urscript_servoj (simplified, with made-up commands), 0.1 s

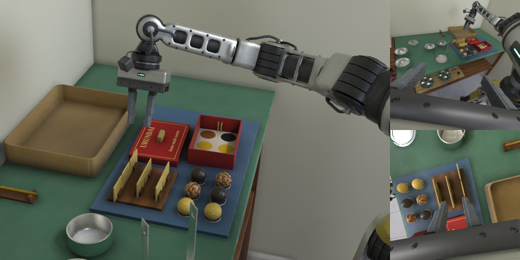R joints -47 64 70 75 -92 98 -70, 235 -653 176, 28 20 -94, 55 -84 -1, 30. L joints 37 53 -4 142 -63 72 -16, 271 91 385, 6 -91 -41, -100 -3 -8, 110. Torso joints 437. Base. Camera 941 270 878, -59 -61 -53, -74 67 5
right: servoj([-0.8286, 1.1223, 1.2272, 1.3120, -1.6123, 1.7089, -1.2132])
right: rq_move(186)
left: servoj([0.6506, 0.9266, -0.0708, 2.4699, -1.1044, 1.2533, -0.2877])
left: rq_move(0)
set_torso([0.437])
set_base([0.000, 0.000, 0.0000])

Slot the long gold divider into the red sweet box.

right: servoj([-0.8087, 1.1286, 1.0868, 1.2521, -1.6248, 1.5921, -1.2692])
set_base([0.000, 0.000, -0.0001])
